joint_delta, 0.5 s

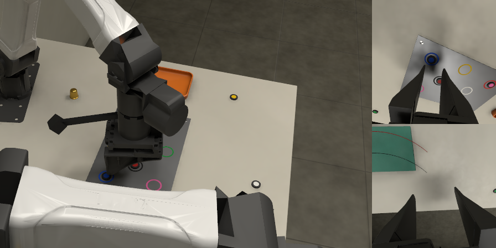R joints -1 28 69 86 87 0, 399 -295 128, -4 6 -100, 2 100 6, 75. L joints 40 19 102 58 90 41, 286 74 34, 2 -1 -100, -1 100 -1, 33. Camera 359 -603 804, 6 71 -70, 100 -1 8

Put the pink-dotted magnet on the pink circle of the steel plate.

L355424555527500380500
